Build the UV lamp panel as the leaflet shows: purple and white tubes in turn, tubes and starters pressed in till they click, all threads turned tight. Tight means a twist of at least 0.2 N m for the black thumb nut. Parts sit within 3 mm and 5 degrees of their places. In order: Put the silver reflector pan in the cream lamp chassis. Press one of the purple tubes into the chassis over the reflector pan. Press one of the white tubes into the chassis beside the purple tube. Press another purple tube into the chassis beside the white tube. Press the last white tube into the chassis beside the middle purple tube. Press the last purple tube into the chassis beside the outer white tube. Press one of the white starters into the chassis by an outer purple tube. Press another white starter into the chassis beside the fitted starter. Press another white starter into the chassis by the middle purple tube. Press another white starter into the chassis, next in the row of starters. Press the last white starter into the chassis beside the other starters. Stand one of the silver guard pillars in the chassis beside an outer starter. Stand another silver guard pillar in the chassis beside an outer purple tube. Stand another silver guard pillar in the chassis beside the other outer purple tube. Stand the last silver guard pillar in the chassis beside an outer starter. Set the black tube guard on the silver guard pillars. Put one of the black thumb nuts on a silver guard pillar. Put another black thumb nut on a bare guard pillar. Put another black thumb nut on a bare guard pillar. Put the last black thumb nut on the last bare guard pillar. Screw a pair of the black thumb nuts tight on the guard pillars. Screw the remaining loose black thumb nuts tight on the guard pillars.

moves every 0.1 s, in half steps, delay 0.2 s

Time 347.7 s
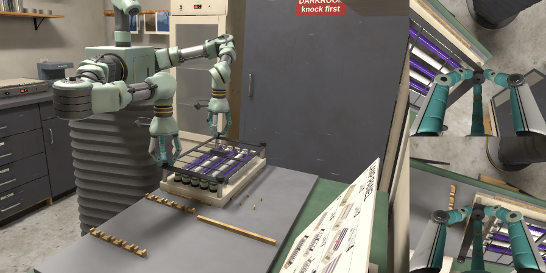C518 R468600495502600496552502585026t500479647i519512647m483510646e417540448 L514600576499600500418500558026t500522646i517491646m482489646e523515641

R498498501499364498500i502501500 L500498503500366500500t500502501
R498498501500364500500m498501500 L500498503499366498500
R497498503500364500500 L497500503499366498500
R500496503500364500500 L497498503500366500500
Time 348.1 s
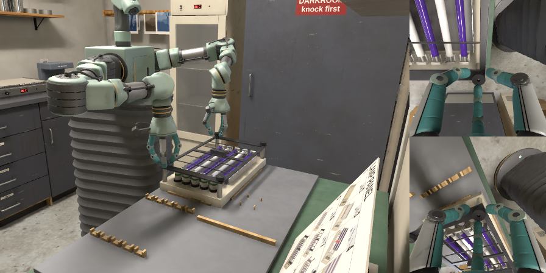C518 R468600495505600499472502596035t500474647i522513647m479513646e414538447 L514600575499600500402499480036t500526646i522488647m478487646e523519642

R498498501499364498500 L497498503500366500500e505536506
R498496501499364498500 L498496501500364500500
R498498501500364500500e504488499 L498498501500364500500
R500496503500366500500 L500498503500366500500
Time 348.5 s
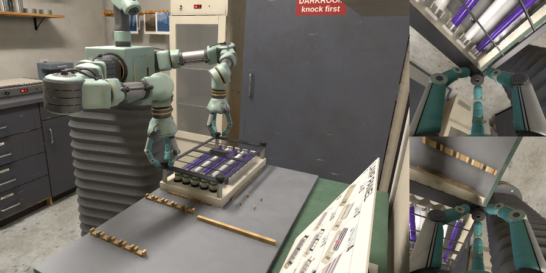C518 R468600495504600503410503544036t500474647i522513647m478513646e413537447 L514600575500600500448500414036t500526647i522487647m477487647e524525644

R500496503500366500500 L500498503500366500500
R500498503500364500500 L497500503500366500500
R497498503500364500500 L497498503500366500500
R500496503500364500500 L497498503500366500500
